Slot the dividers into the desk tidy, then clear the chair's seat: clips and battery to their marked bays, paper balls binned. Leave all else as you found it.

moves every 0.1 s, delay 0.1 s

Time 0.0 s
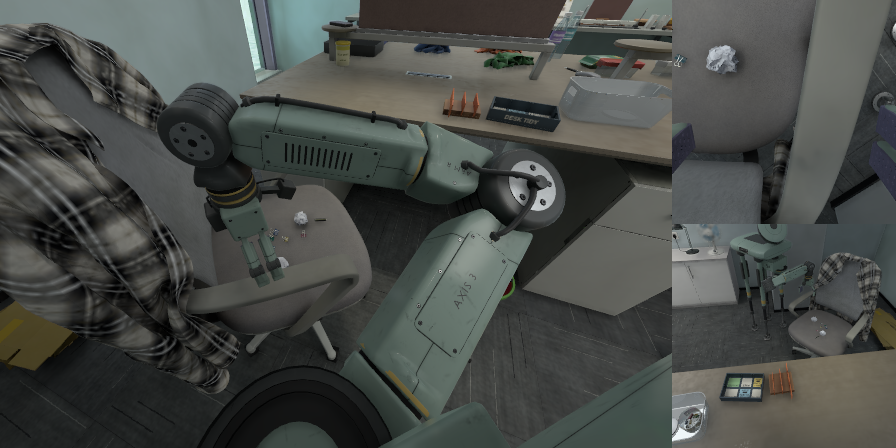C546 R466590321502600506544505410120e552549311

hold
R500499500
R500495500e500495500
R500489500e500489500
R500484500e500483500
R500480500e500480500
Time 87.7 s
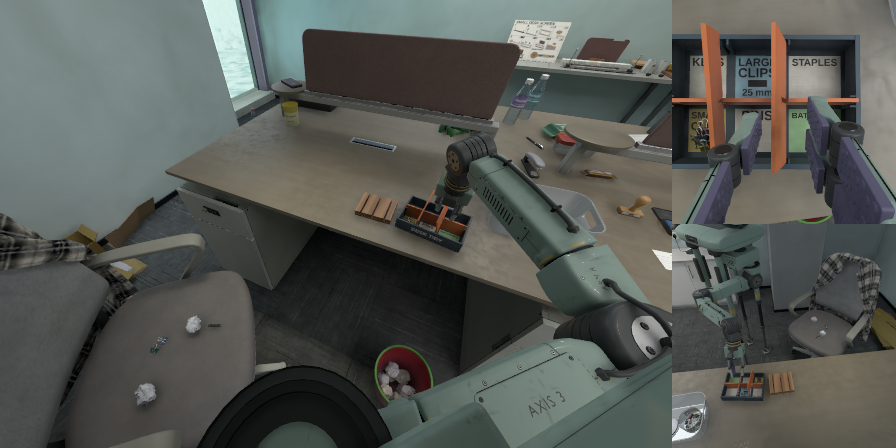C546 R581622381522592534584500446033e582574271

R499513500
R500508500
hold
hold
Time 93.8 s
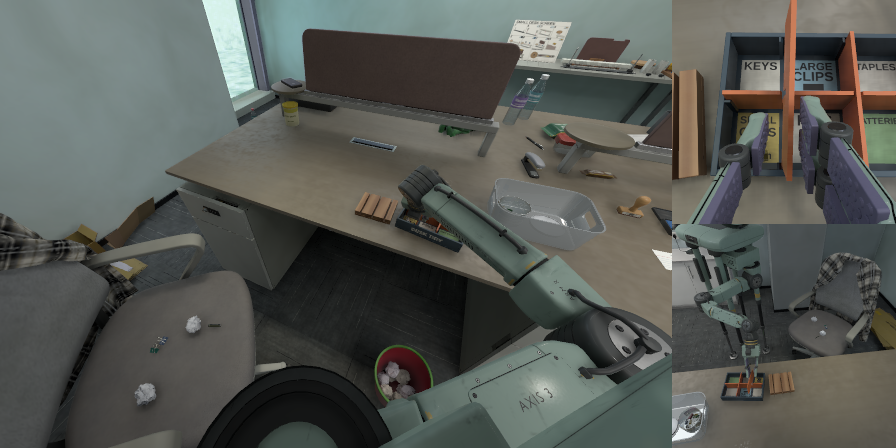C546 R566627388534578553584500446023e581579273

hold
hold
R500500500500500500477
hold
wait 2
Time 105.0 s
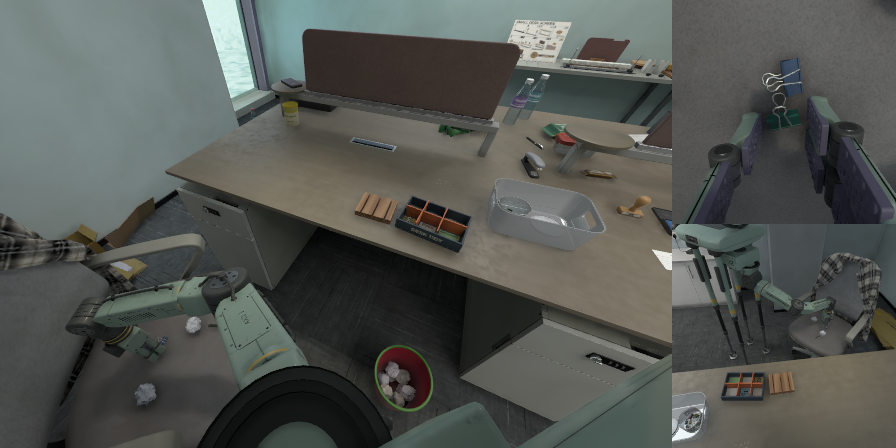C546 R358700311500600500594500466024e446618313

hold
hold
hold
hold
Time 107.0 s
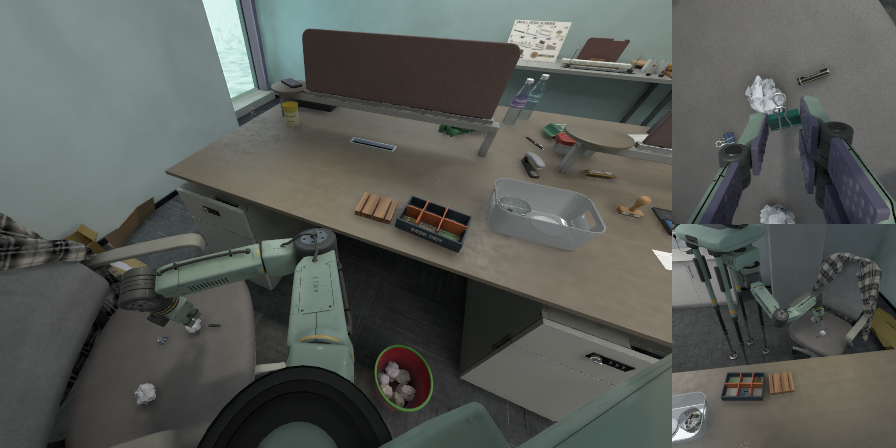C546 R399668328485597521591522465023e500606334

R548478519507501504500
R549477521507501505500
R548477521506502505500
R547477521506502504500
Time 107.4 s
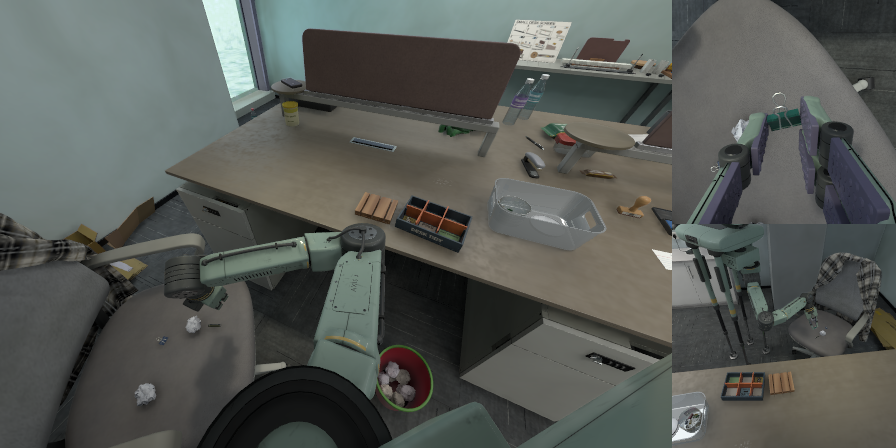C546 R422657337478592533588533466023e525601330

R546476522506502502500
R546475525505502500500
R546475527504503497500
R544476526503503496500e531473483
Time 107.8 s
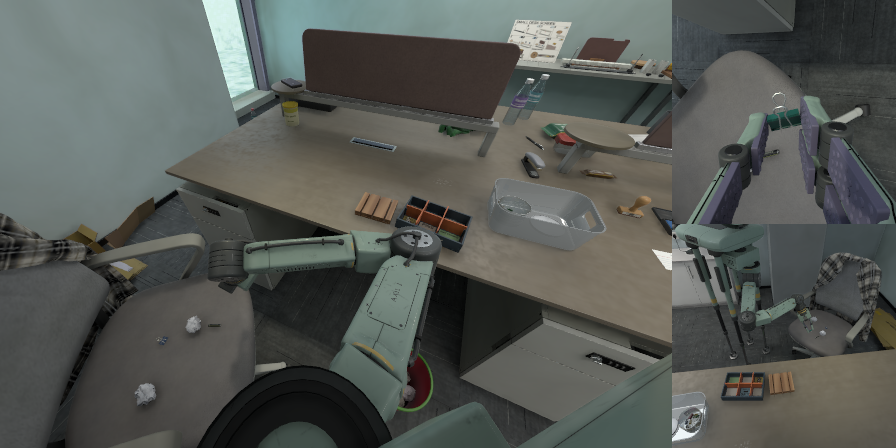C546 R439648346477589539586537466023e545594321

R544475525502503495500e530474482
R547474524502503495500e531476478
R547475520502503495500
R548476519502503495500
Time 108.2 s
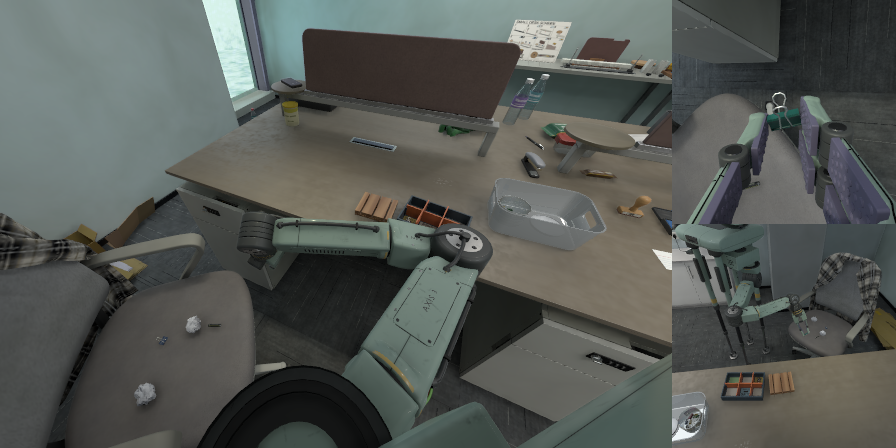C546 R459637356485589543587532463023e558584312

R548476516501503495500
R550475514501503494500
R551476512501503494500
R552479511500503495500e521484469
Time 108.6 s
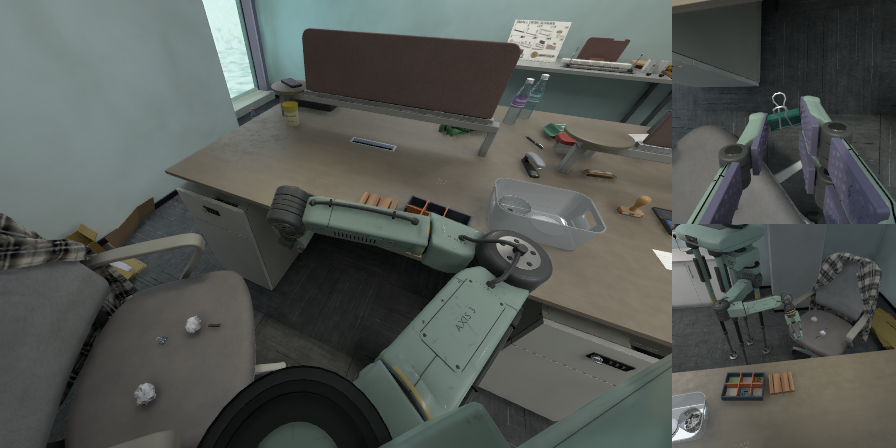C546 R479626362494589545588526460023e569577300

R552486513498503496500e518488471
R554491516498503496500e515492473
R553497518497502497500e512498477
R554500520496502498500e509499481
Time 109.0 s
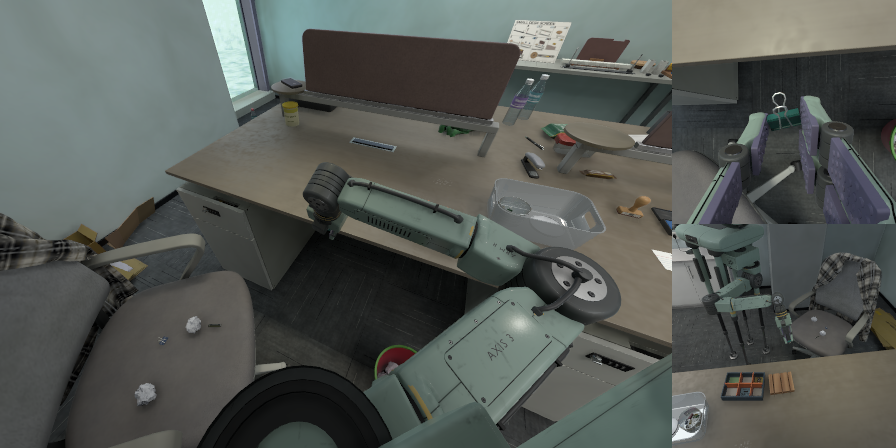C546 R502621368500590543588521456023e575574288

R553501521496502498500e506499486
R554501521497502497500e505498488
R553501521497502497500e504498491
R553501520496502497500e501498497
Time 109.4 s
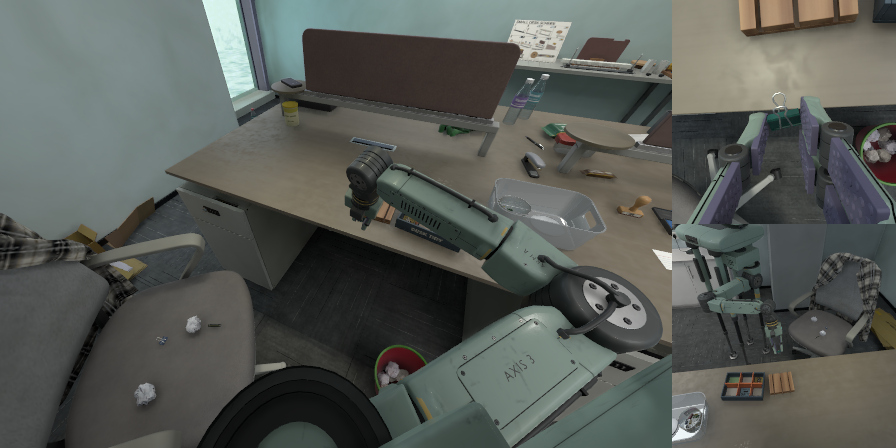C546 R524621377504592538587516453023e578573283

R554501521496502497500e500500500
R553500520497502498500e499498502
R554500521497502497500e498495504
R554501521497502497500
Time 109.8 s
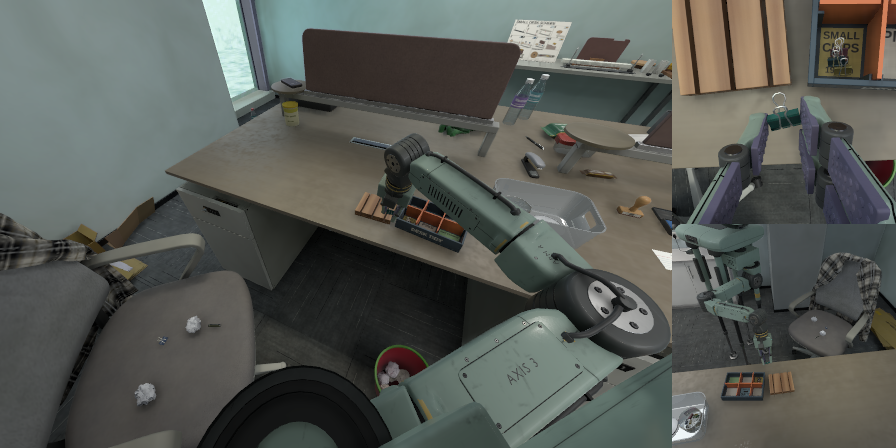C546 R550622387508595531586509450023e577572283

R552501521497502497500
R554501521496502497500
R551501520497502497500e491496518
R548501519497502497500
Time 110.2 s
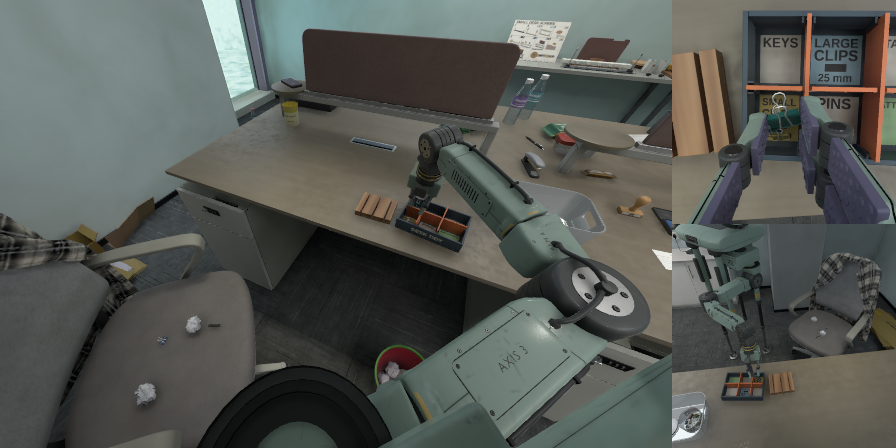C546 R570622394511596526585504448023e574572290

R537500514498502497500
R523500510
R510500505
R503500502500500499500
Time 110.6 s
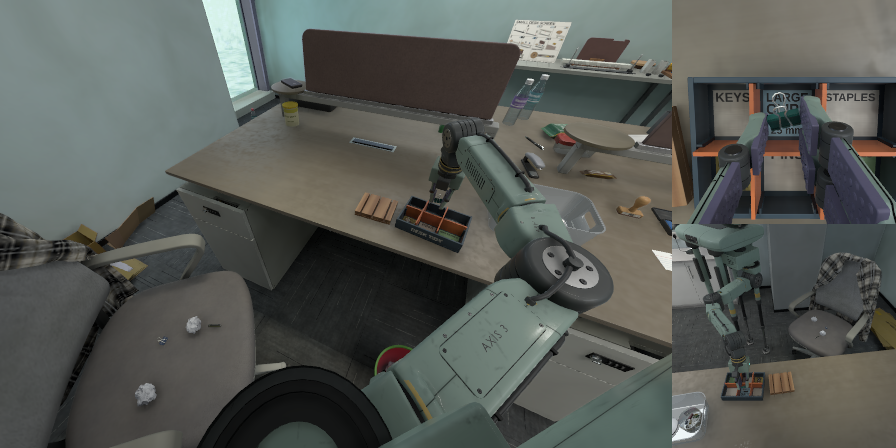C546 R583623399514596523584501446023e571572295

hold
hold
R499502500498500501500
R498506499497500502500
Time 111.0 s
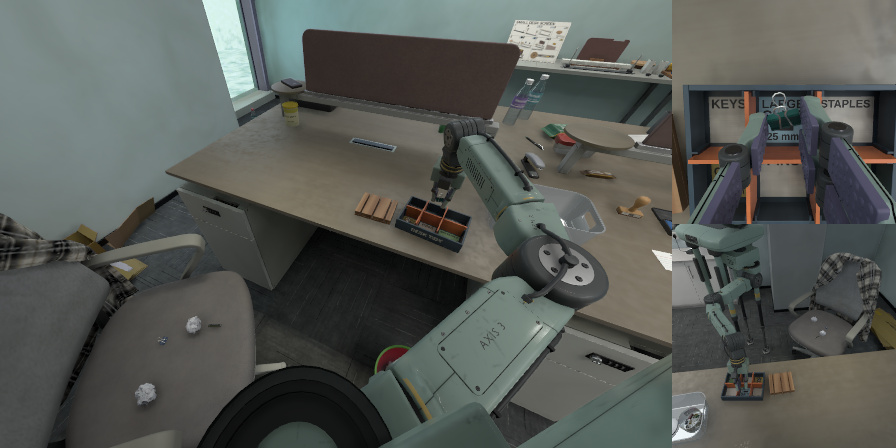C546 R584623400514596522584500446023e571572296

R498512499496500503500
R499517499496500502500
R499520500
R500522500
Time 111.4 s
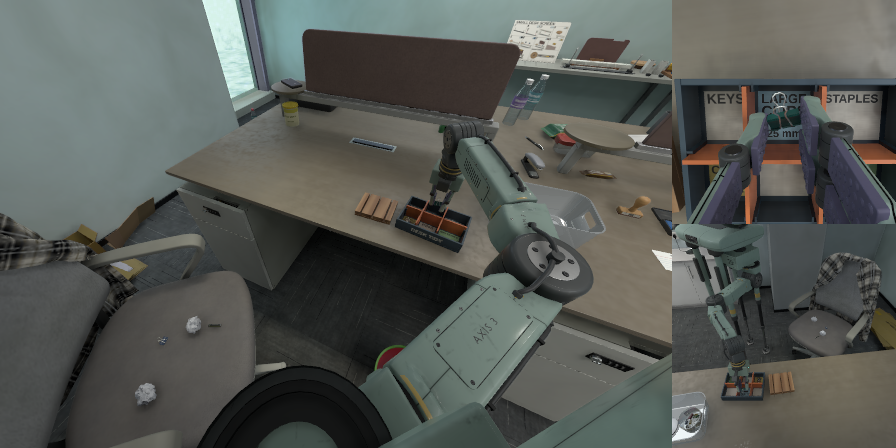C546 R583628399512598518584500446023e569575299

R500521499500500501500
R501519499e501507500
R500515500e501503500
R500509500
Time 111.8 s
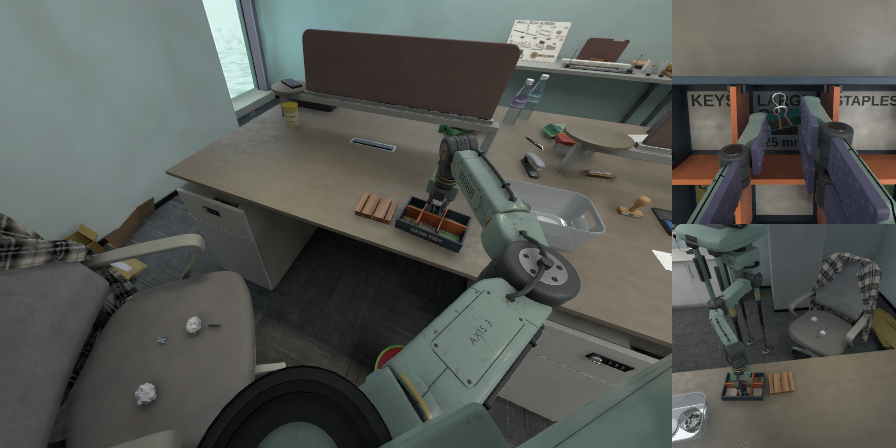C546 R583637399511598517584500446023e570579298

R500504500
R500501500
hold
hold
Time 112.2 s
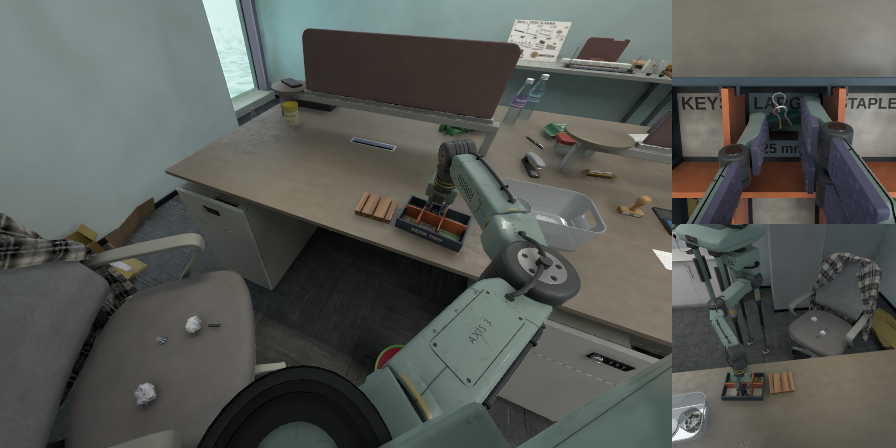C546 R583638399511598518584500446023e570579298

R500500500500500500510
R500500500500500500506
hold
hold
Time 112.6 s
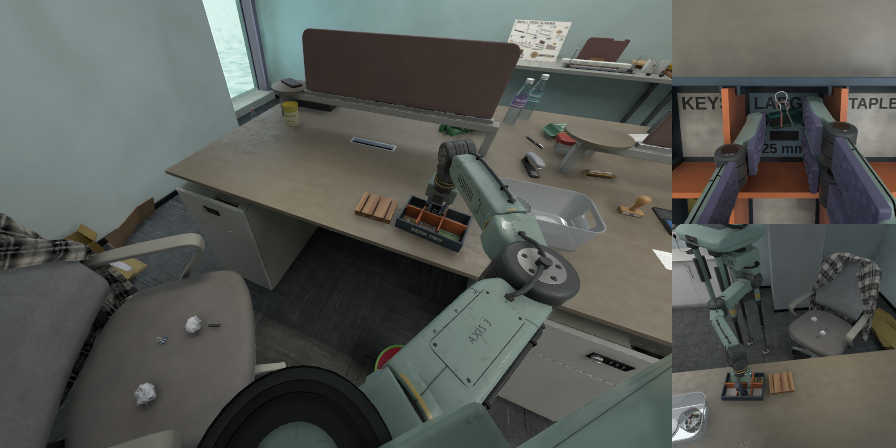C546 R583638399511598518584500446029e570579298

hold
hold
R500492500
R500482500
R499466500
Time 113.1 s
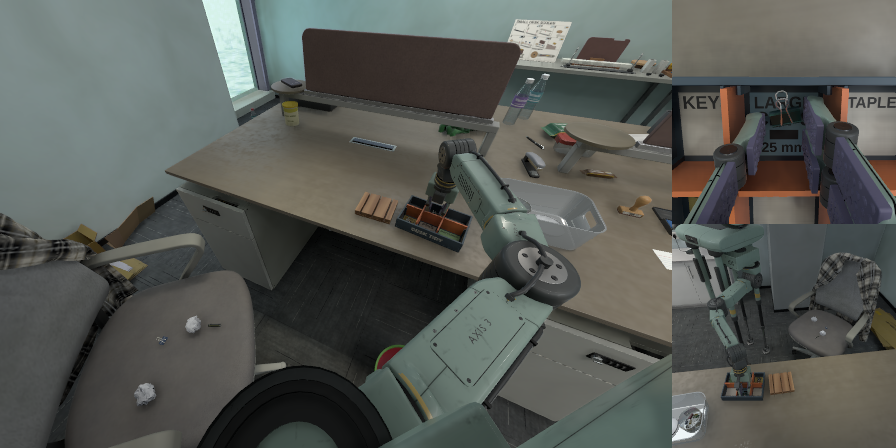C546 R583635399511598518584500446029e570577298

R495459498500499500500
R485462495501496500500
R473474490502494500500e508485487
R460486486503492500500e511490481
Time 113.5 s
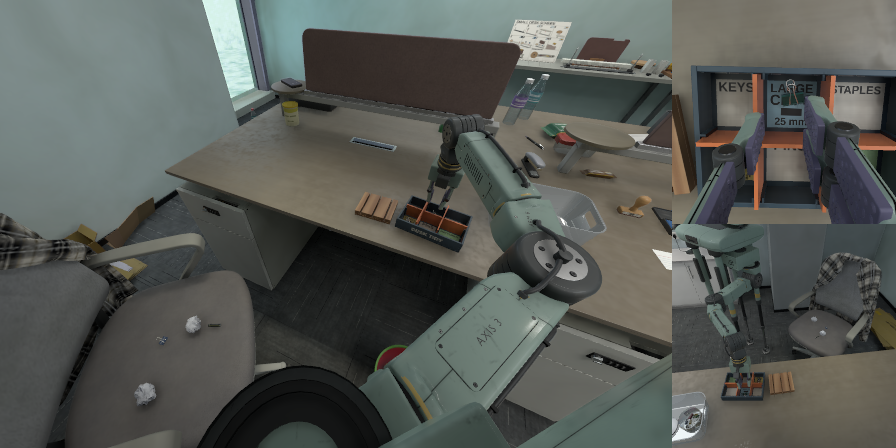C546 R577620397510597520587501450029e571570295

R452495483503490499509
R447500482504489499500
R447500481504489500500e509503483
R447500481504489500500e506500488
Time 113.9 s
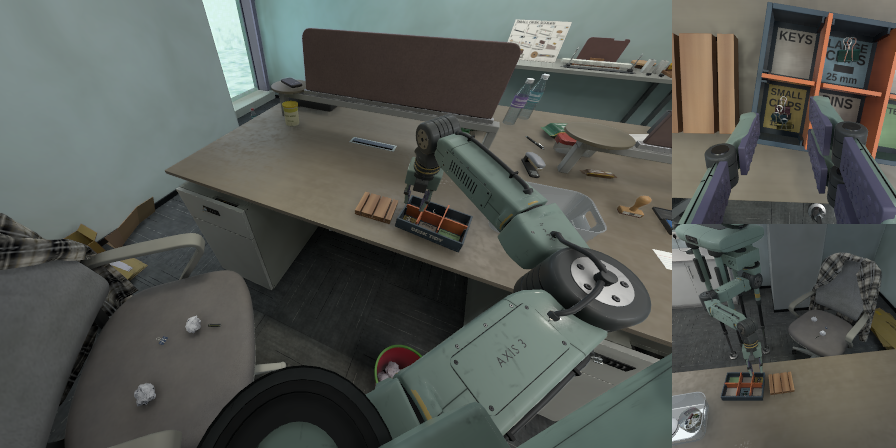C546 R556619390509596527593502464038e576570287

R446499481504488500500e504501492
R445500481504488499500e503502494
R446500481504489499500e501501498
R445500481504489499500e499500502
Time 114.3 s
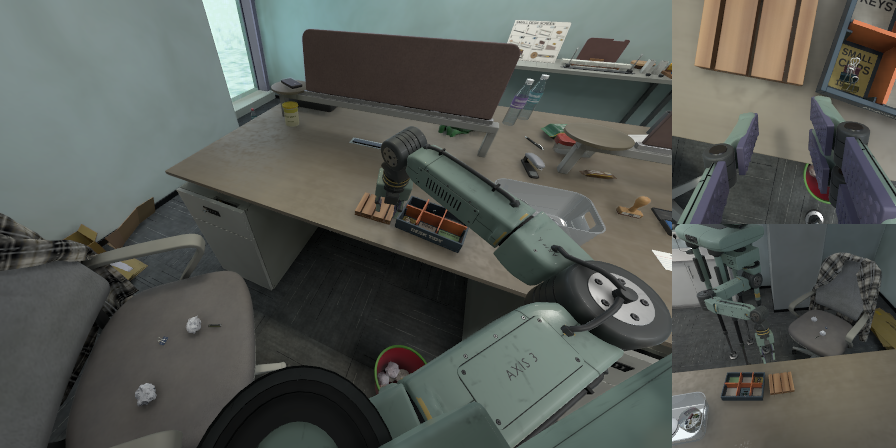C546 R533619381505594535598502480038e577571284

R447499482504489499500e498497504
R447499482504489498500
R447499482505489498500
R446500482505489498500
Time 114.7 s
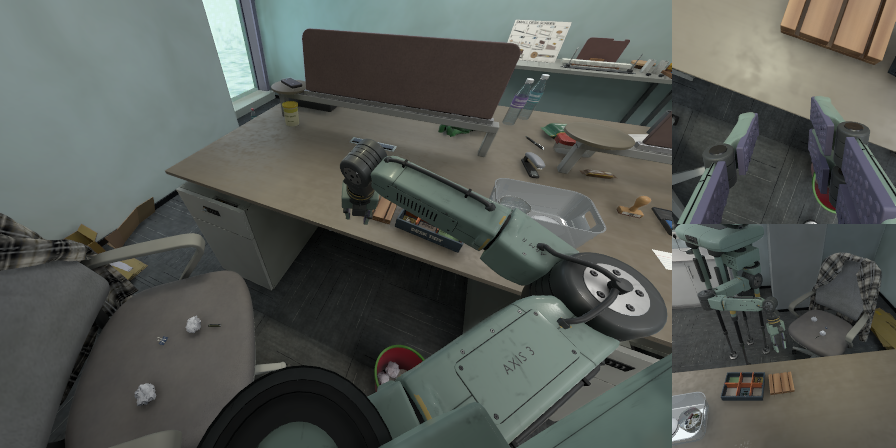C546 R507618373502590543600499498038e575569287

R446503482504489498500e489496520
R448508486503488498500
R449514489502487499500
R449520490500486499500
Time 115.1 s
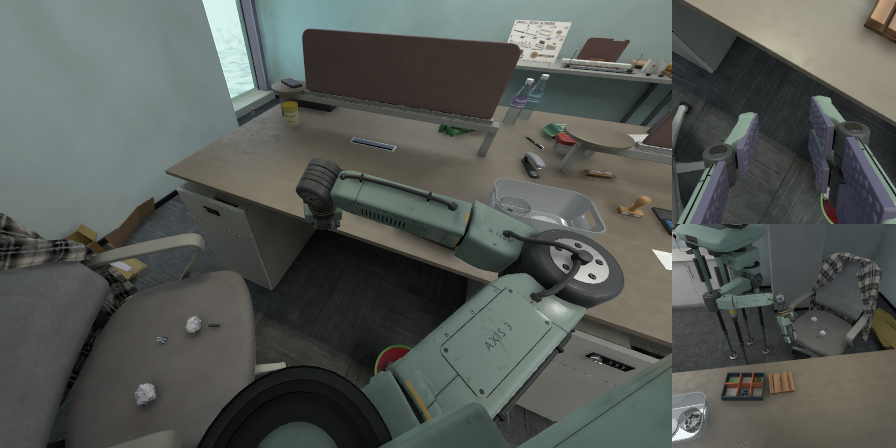C546 R488621367498589546599496513038e570569297

R449524489500486499500
R451525488500486499500
R451525486500485500500e476509527
R452525484500485499500e474510527
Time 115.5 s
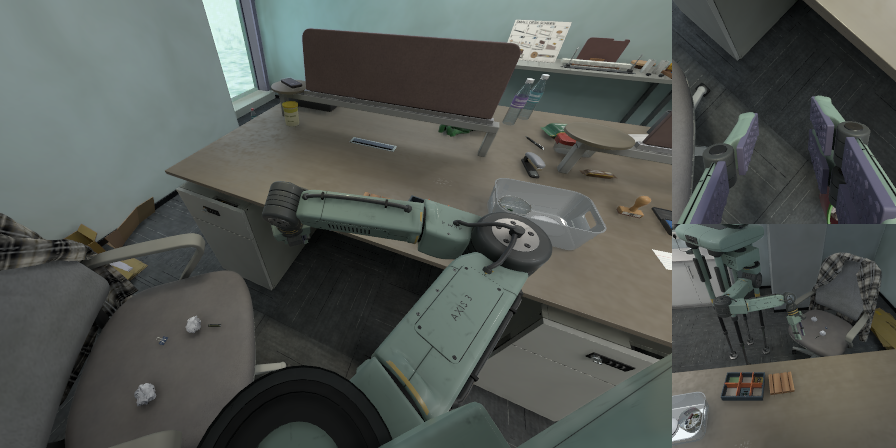C546 R467631362490589545594494533038e560573310

R452525482500485499500
R454525479500485499500
R455525478500485500500
R455526476500485500500
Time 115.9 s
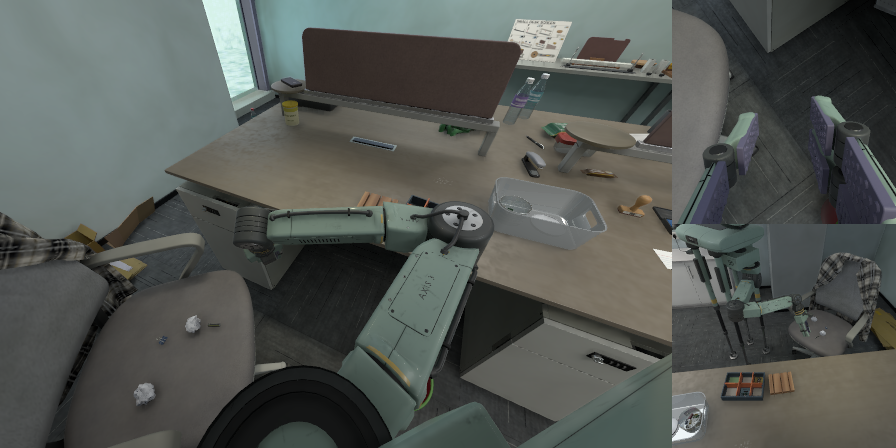C546 R447641354482589542584493553038e548578321

R455526475500485499500
R455524477499486498500
R453524478498487497500
R452524480497488497500
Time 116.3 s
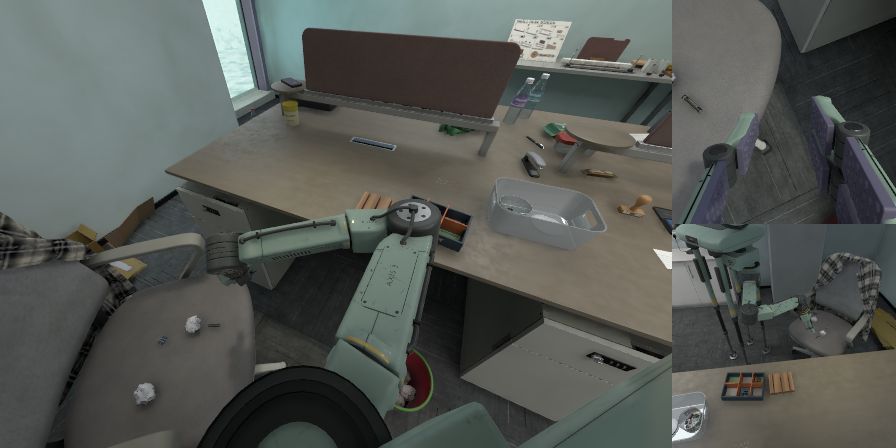C546 R427652344476590536572491569038e531584330

R453524482496488497500
R452524482496487497500
R452524482496488497500
R452524482496488498500
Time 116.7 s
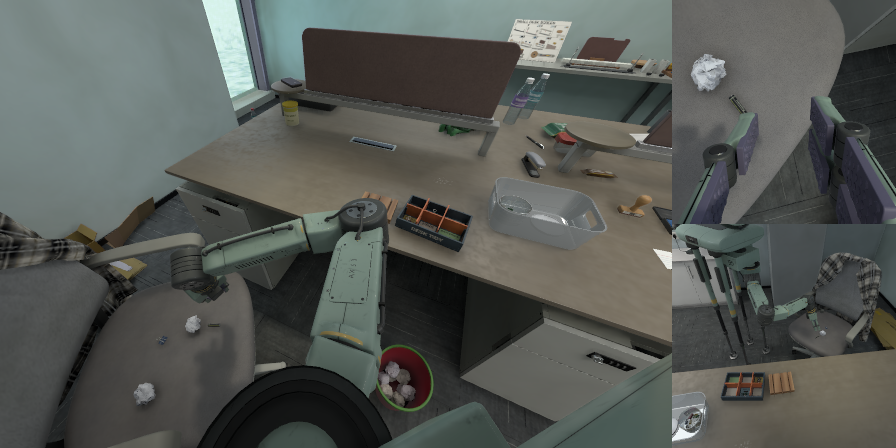C546 R407662336476593527558492581038e510590336

R452523482497488498500
R453523482497488499500e453510500
R452523482497488499500
R452524483497487499500
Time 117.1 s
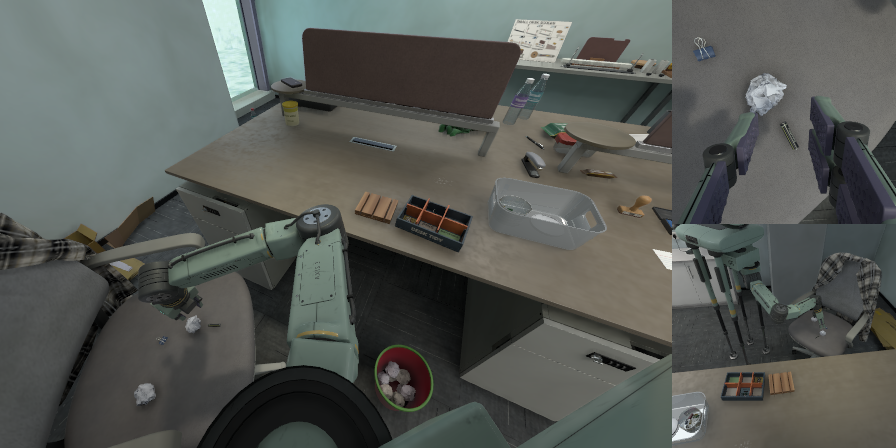C546 R387673329475595518542495591038e489596336

R453524483497487499500
R454522484497488500500
R457520484497489500500
R467516488498492501500
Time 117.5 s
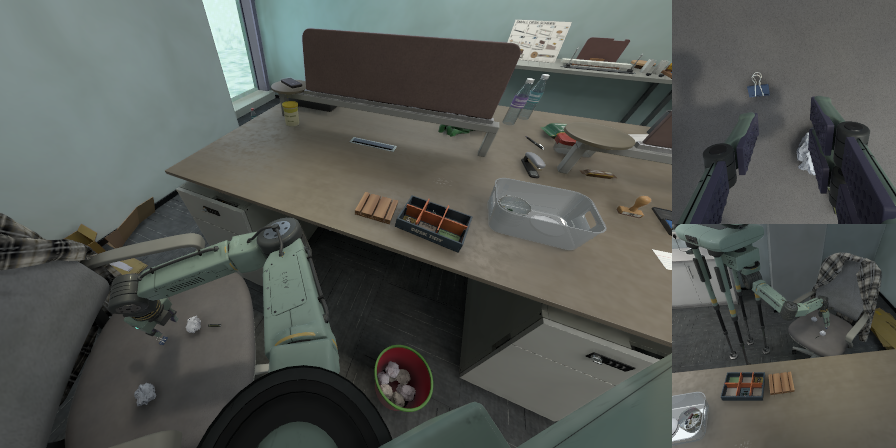C546 R365684321474596507523499597038e469602331

R478510493499494501500
R490504498
hold
hold
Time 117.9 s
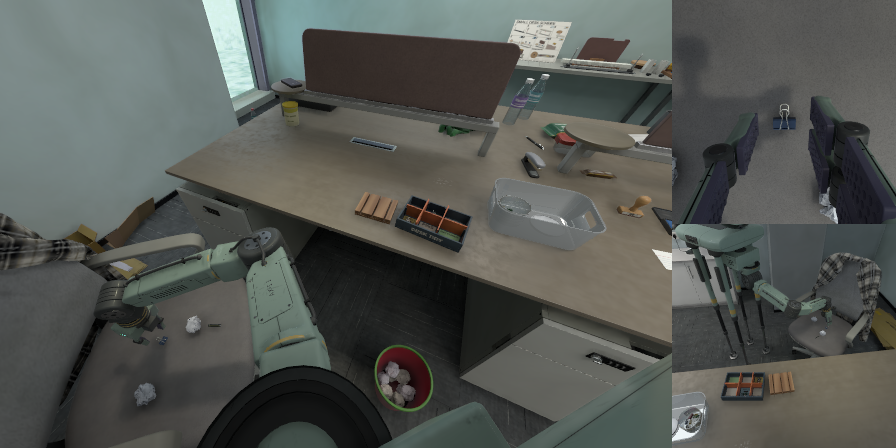C546 R361686319473596506520500598038e464604329

hold
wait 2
R500504500500499500496
R500510500500498500500
R500517500499497500500
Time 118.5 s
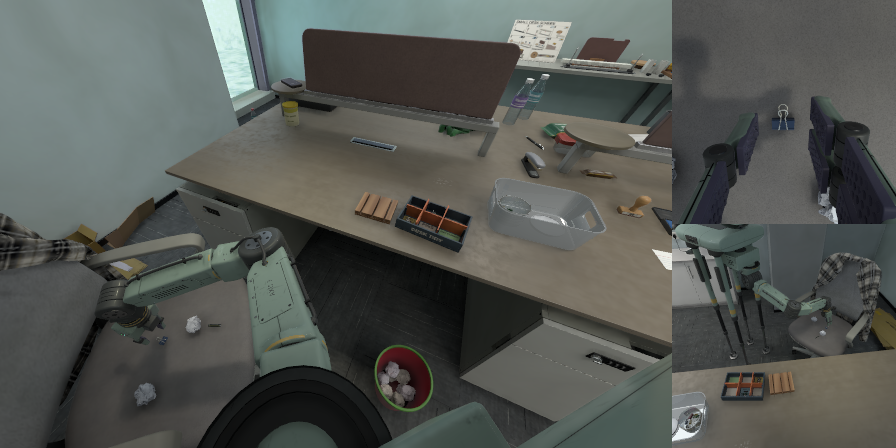C546 R361688320473596506519500598034e464605329

R500522500499496500500e498508496
R500522499
R500519500
R501514500
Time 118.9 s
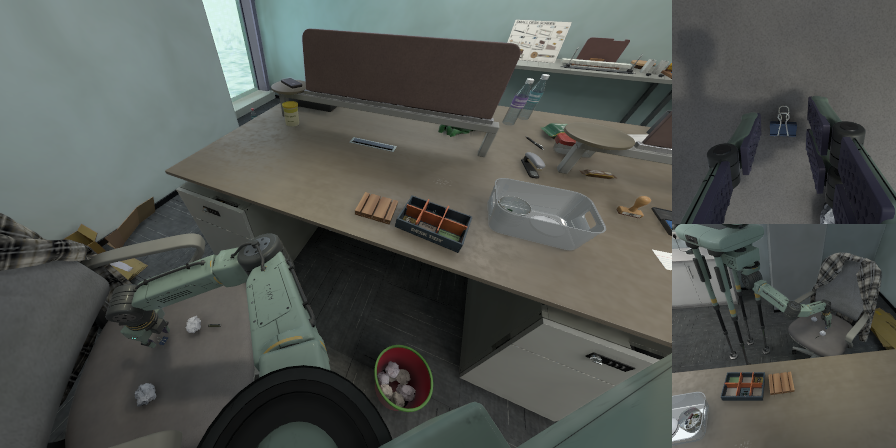C546 R361696319473596504515501599034e463609327

R500509500
R499503500
R500501500
hold
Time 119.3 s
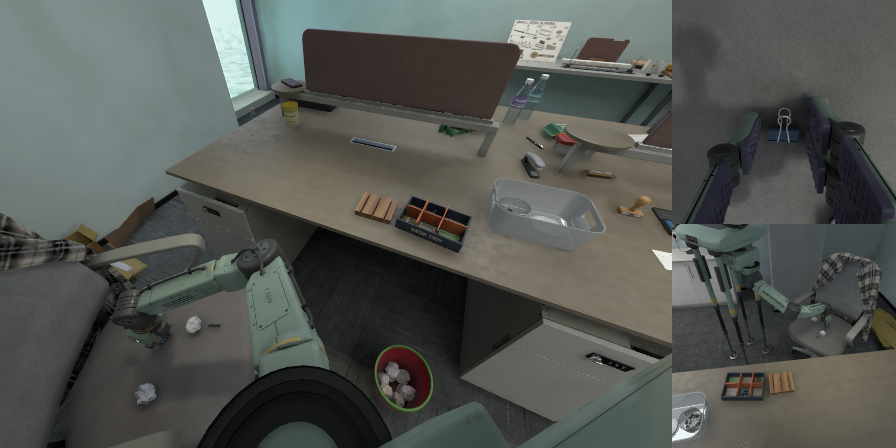C546 R361699319473596504515500599034e463610326

hold
R500500500500500500466
hold
hold
hold
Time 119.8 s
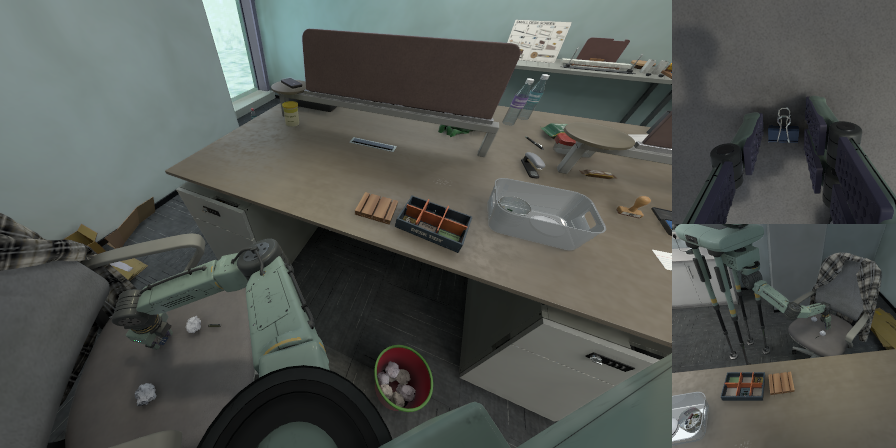C546 R361699319473596504515500599024e463610326

hold
hold
hold
hold
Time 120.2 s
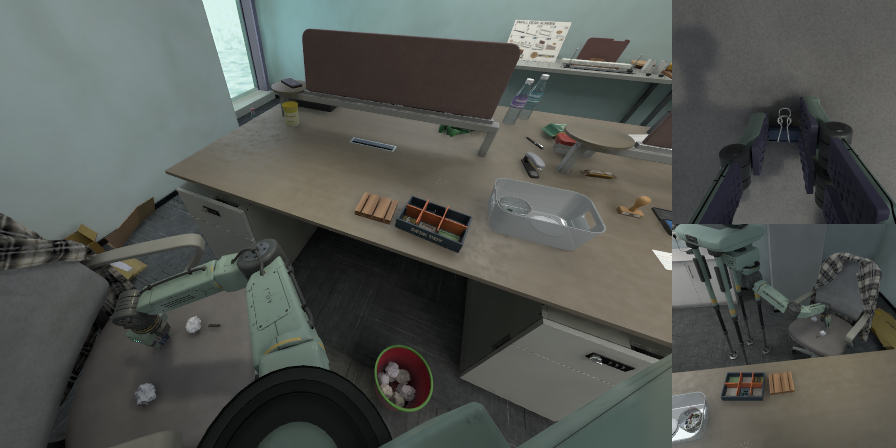C546 R361699319473596504515500599022e463610326

hold
hold
R500494500
R501486500
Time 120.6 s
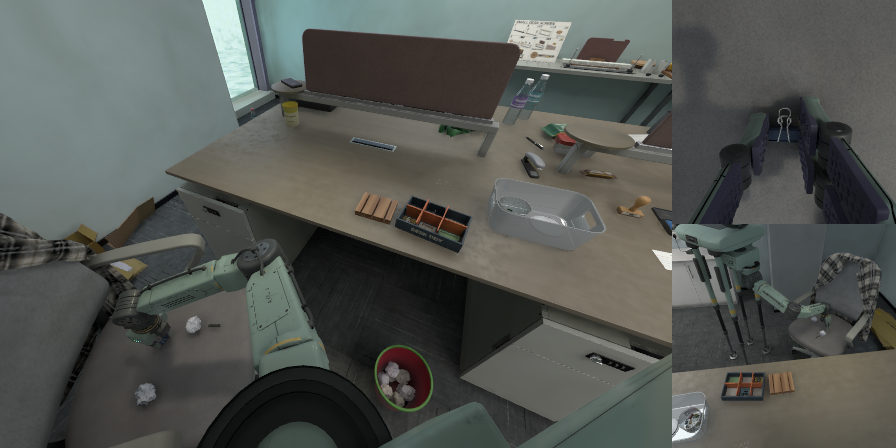C546 R361698319473596504515500599022e463610327

R504475502501501500500
R509468503501502500500
R522467508501506500500e523480514
R534471513502509500500e534479516
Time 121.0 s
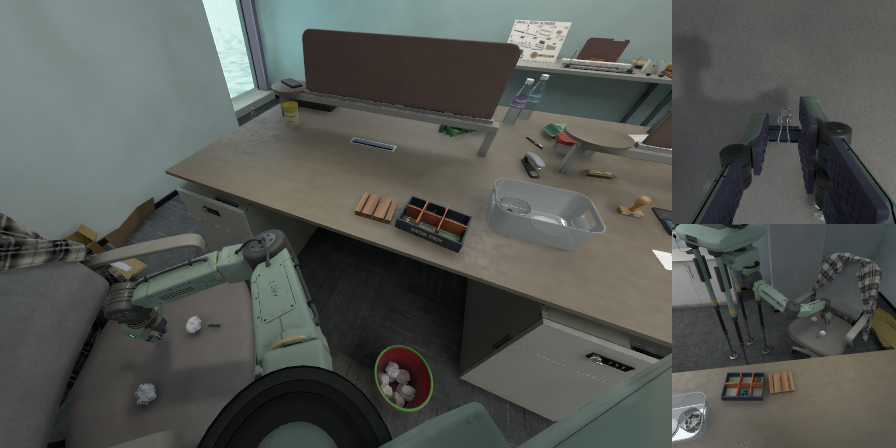C546 R366686321473596507519499598022e469603331

R543474516503511500500
R548476517503513500500
R550477519503514500500
R550477519503513501500
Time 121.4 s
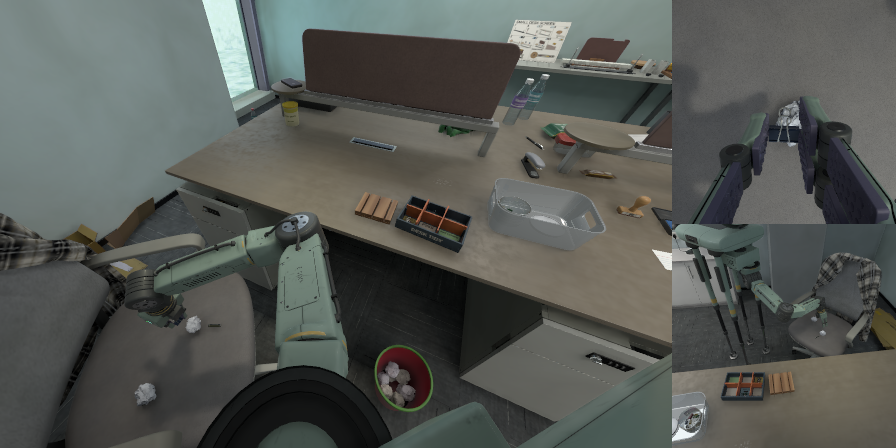C546 R388674329474595517539494592022e488597336

R549477518503513501500
R551476519504513502500
R551476519504513502500
R550476519503514502500
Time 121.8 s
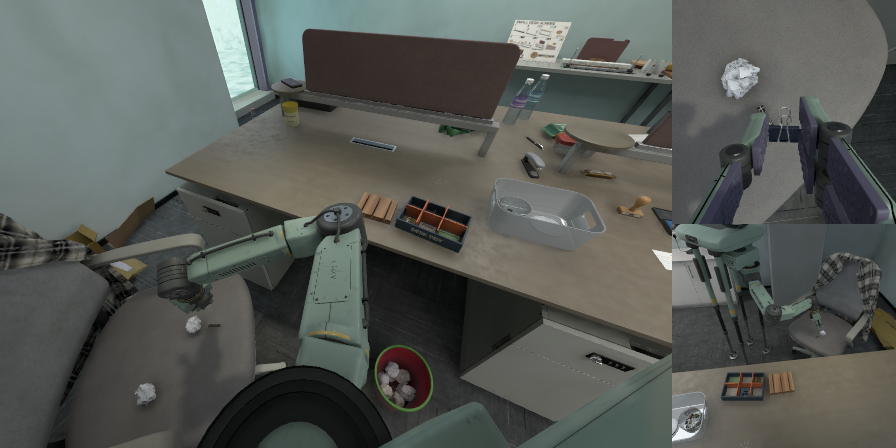C546 R406665336474593526553491584022e510591336

R550476519503514502500
R550476519504513503500
R549476520504513503500
R549476521503513503500e546482480
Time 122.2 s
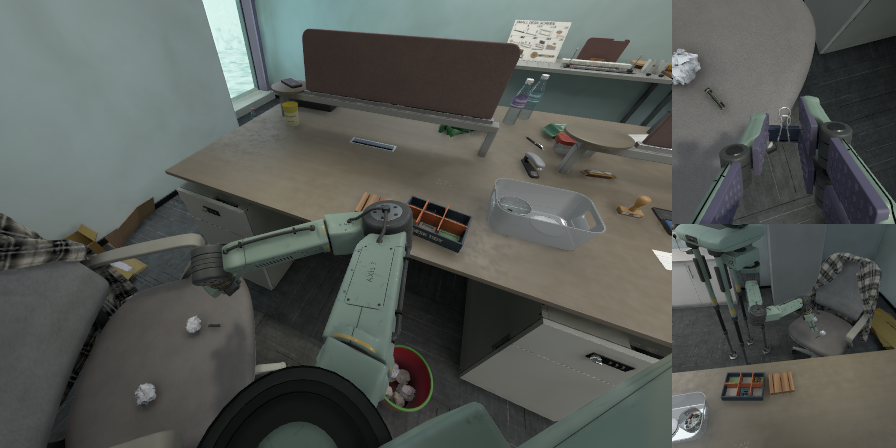C546 R430653345476590537571490570022e531586330

R547476523501514502500e542483479
R547475525501515502500e538485477
R547474526500516501500
R547475525500516501500
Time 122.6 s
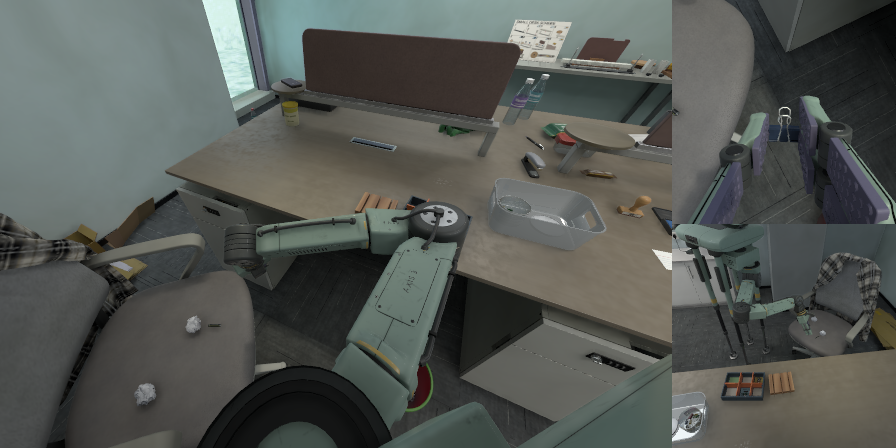C546 R450643355482589542585492553022e548579320

R547475523500516501500
R548475520500516501500
R550474518500516501500
R550475515500515501500
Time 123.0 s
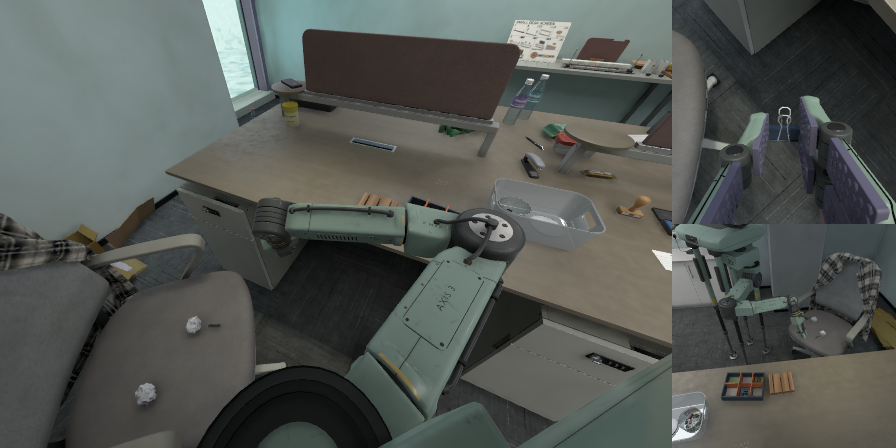C546 R468633363489589545594494535022e561574309

R551475513500515501500
R552476511500516501500
R553479511499515501500e519489470
R554484512499514501500e517490470
